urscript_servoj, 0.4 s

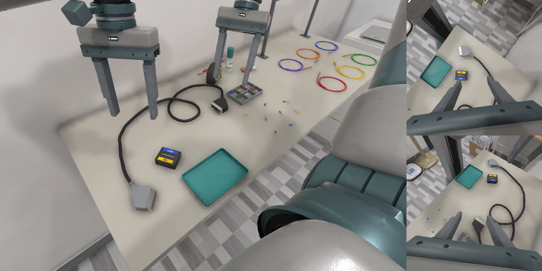R joints -24 121 15 97 -36 83 -108, 465 -446 130, -22 42 -88, 89 46 0, 74. L joints 110 -9 -89 77 117 -100 42, 481 -162 150, -13 14 -98, 72 69 0, 77. Torso joints 574. Camera 116 -54 449, 52 -44 -73, -64 -77 0
servoj([-0.4185, 2.1047, 0.2552, 1.6993, -0.6250, 1.4506, -1.8913]) # right
rq_move(108) # right
servoj([1.9255, -0.1606, -1.5593, 1.3493, 2.0419, -1.7465, 0.7273]) # left
rq_move(102) # left
set_torso([0.574])

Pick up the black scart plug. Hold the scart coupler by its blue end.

servoj([-0.4518, 1.9544, 0.1736, 1.6755, -0.5252, 1.2385, -1.6894]) # right
rq_move(114) # right
servoj([1.8321, -0.2881, -1.6177, 1.3727, 1.9789, -1.6917, 0.6366]) # left
set_torso([0.573])
